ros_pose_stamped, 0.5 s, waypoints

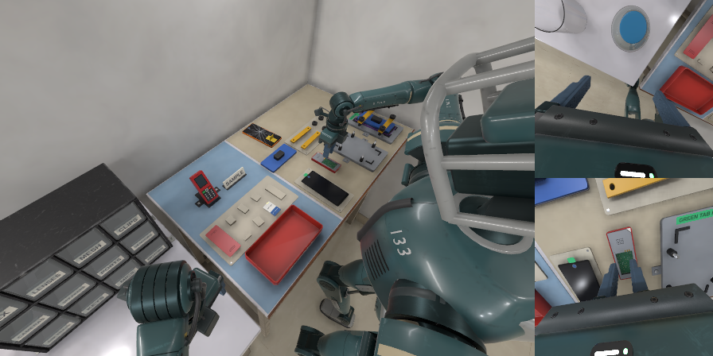R 323 -390 63, 0 0 -100, -25 -97 0, 22. L 377 283 200, -1 1 -100, 1 -100 -1, 110. Base. Camera 233 295 715, 29 -56 -78, -89 -45 0
right_pose: {position: {x: 0.3229, y: -0.3899, z: 0.0626}, orientation: {x: 0.992, y: -0.125, z: 0.002, w: 0.001}}
right_gripper: {position: 0.0216}
left_pose: {position: {x: 0.3768, y: 0.2833, z: 0.1996}, orientation: {x: -1.000, y: -0.004, z: 0.003, w: 0.003}}
left_gripper: {position: 0.1100}
base: {forward: 0.0000, left: 0.0000, turn_left: 0.000}

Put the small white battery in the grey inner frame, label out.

right_pose: {position: {x: 0.3545, y: -0.2904, z: 0.1051}, orientation: {x: 0.993, y: -0.121, z: 0.004, w: 0.000}}
right_gripper: {position: 0.0442}
left_pose: {position: {x: 0.3774, y: 0.2829, z: 0.1992}, orientation: {x: -1.000, y: -0.004, z: 0.004, w: 0.003}}
base: {forward: 0.0002, left: -0.0001, turn_left: 0.000}
